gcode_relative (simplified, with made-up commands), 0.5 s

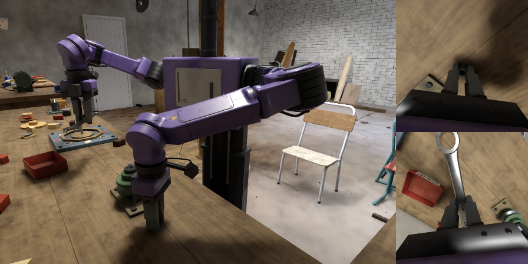R 442 -234 181, 0 0 -100, -58 82 0, 19. L 535 152 12, 0 0 -100, 95 32 0, 18. Base. Camera 876 499 379, -79 -53 -30, -55 83 -1

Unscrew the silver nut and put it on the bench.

T1 G91 G1 X0.0 Y0.0 Z0.0 A0.0 B0.0 C0.0 S1.4
T2 G91 G1 X-0.3 Y-0.4 Z-0.9 A0.0 B0.0 C0.0 S64.0
